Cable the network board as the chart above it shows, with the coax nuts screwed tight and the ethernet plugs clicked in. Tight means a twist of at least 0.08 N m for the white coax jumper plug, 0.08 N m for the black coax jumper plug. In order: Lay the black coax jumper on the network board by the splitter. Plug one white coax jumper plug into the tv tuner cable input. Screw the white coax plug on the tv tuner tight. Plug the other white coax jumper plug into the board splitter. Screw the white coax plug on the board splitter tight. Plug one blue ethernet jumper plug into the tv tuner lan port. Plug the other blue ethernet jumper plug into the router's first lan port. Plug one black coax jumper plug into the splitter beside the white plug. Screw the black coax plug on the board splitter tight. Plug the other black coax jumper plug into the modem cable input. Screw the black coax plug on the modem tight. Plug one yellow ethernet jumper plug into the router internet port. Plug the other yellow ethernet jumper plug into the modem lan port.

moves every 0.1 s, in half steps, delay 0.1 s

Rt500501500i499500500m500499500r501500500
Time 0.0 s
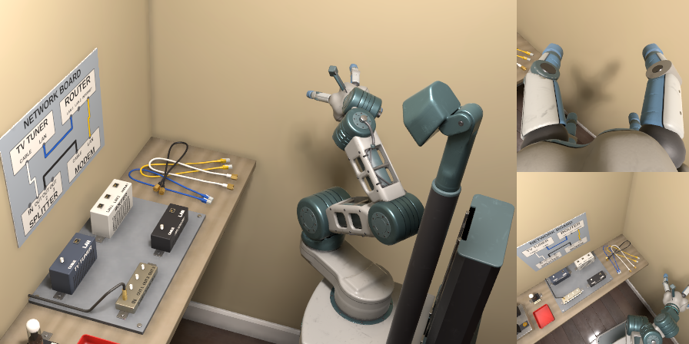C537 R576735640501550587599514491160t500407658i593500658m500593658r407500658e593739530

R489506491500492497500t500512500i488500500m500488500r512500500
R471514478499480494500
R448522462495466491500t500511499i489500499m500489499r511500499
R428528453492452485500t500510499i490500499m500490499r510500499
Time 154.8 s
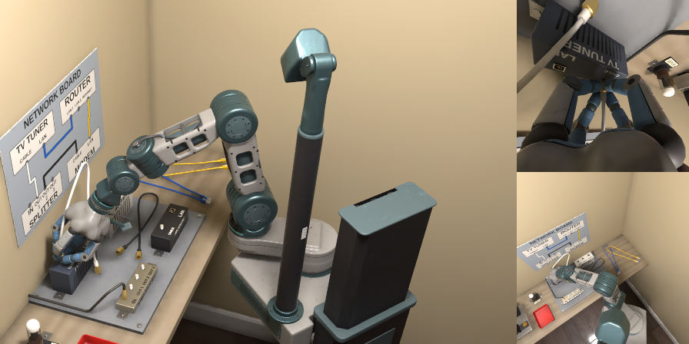C537 R404798550444581482467458415012t500484657i517500658m500515657r486500657e502712580

R499500492501594498500t500515492m500475485
R496500492501594498500
R494500492502596501500
R492500494502592501500
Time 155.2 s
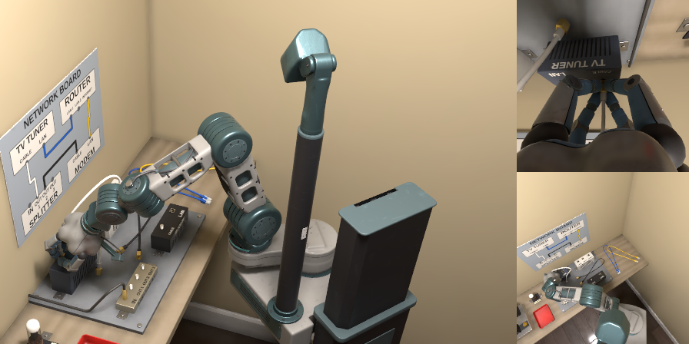C537 R404798550448581526417459463011t500485657i517500658m500514657r487500657e498714559

R494500495502576501500
R494500498502560501500
R493498499502552501500
R496500499500544503500
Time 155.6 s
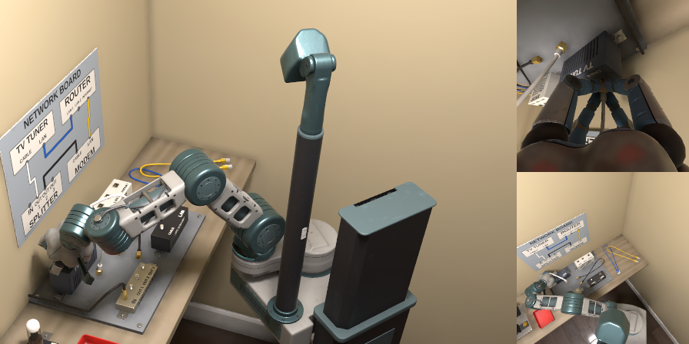C537 R404798549468581549409459509011t500485657i517500658m500514657r487500657e485725539

R497500500499524502500
hold
Rt500514493i477500487m500477487r521500488
Rt500512493i479500488m500479488r519500489
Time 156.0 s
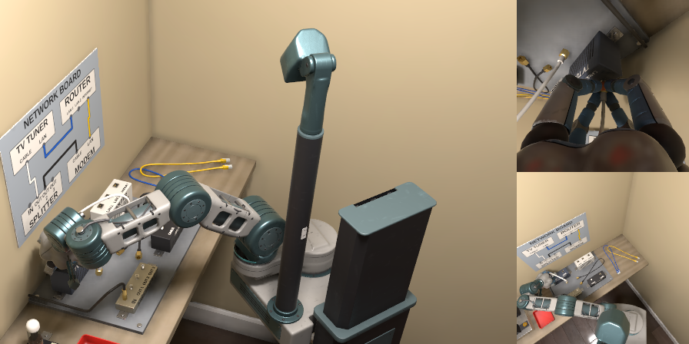C537 R404798549476581553412459523011t500485657i517500658m500514657r487500657e478735532

Rt500510495i483500491m500483491r515500492
Rt500505498i492500496m500492496r507500496
R499500502500496500500t500499500i501500500m500501500r499500500
R499498502500486500500t500498500i502500500m500502500r498500500
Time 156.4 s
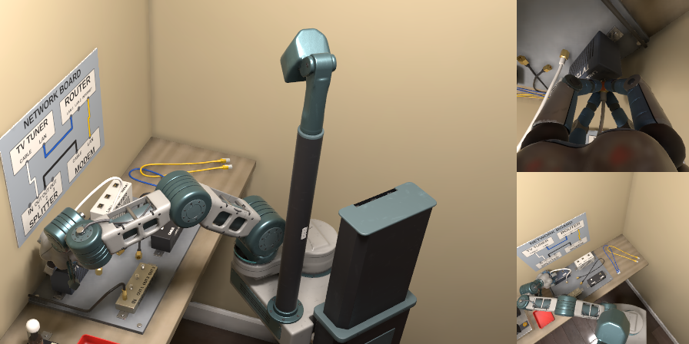C537 R404798549476581553412458523012t500484657i517500658m500515658r486500657e478735532

R500496503500474500500t500496500i504500500m500504500r496500500
R502496504500456500500t500494500i505500500m500508500r493500500
R503494505500436500500t500494500m500506500r493500500
R508496506498420499500
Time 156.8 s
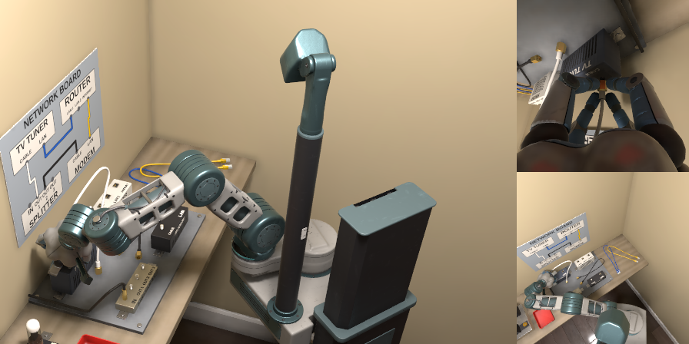C537 R403798549466581548409458506021t500479657i521500658m500519658r482500657e484726539

R508498506498410499500t500499500i501500499e576442605
R506500508498406499500t500501500
R504500508498404499500
R502498510498402499500t500501500
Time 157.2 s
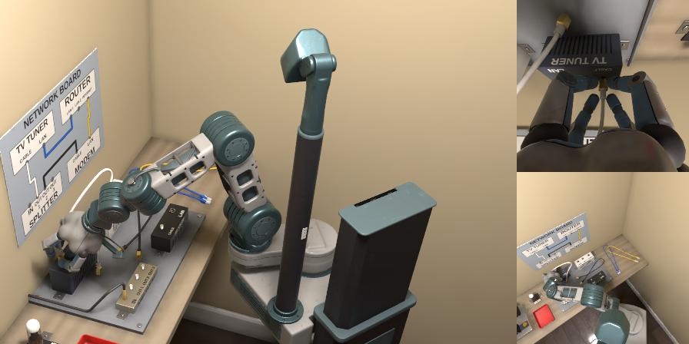C537 R404797550443581515428459445027t500476657i523500657m500523658r477500657e499714560

R499498510498402499500
R498500509498402499500
R494504510498402499500
R494504510497416500500
